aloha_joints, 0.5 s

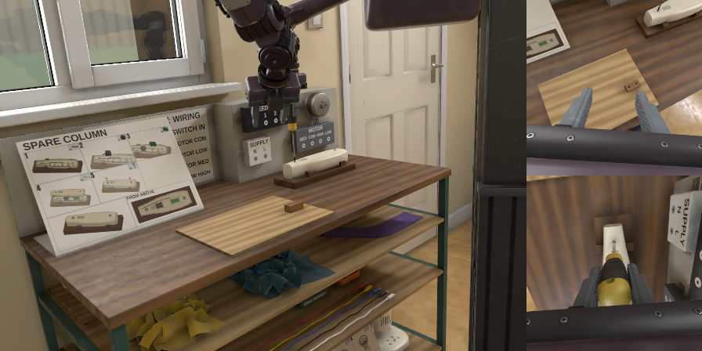R joints 77 73 -95 81 -72 -1 38, 448 -487 984, 0 0 -100, 86 -51 0, 33. L joints 96 22 -128 122 -16 -32 -72, 379 -80 1027, 34 -57 -75, -86 -50 0, 55. Torso joints 880. Base. Camera 17 939 1182, 34 -90 -26, -94 -33 -8
[1.679, 0.386, -2.226, 2.129, -0.285, -0.561, -1.255, 0.50, 1.349, 1.280, -1.657, 1.418, -1.262, -0.015, 0.667, 0.30, 0.880, 0.000, 0.000, 0.000]

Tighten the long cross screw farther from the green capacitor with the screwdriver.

[1.679, 0.383, -2.223, 2.125, -0.290, -0.558, -1.251, 0.50, 1.323, 1.276, -1.647, 1.402, -1.243, -0.008, 0.771, 0.00, 0.879, 0.000, 0.000, 0.000]
